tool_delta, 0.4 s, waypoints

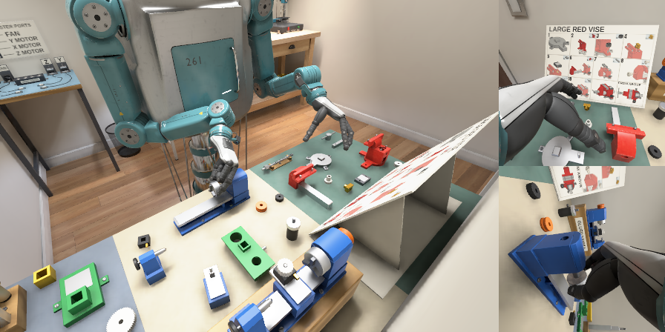R -103 428 470, -41 75 -52, 55 -25 -80, 20, tips 16 21 124, 14 69 125, 6 45 63. L 218 374 603, -26 76 -59, -92 0 40, 96, tips 15 12 123, 21 -106 124, 4 -106 125. Base. Camera 503, -2 61 80, 100 3 0

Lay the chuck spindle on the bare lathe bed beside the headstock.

R500501500500500500487t500500500i500501500m500500500 L500500500 B500500500
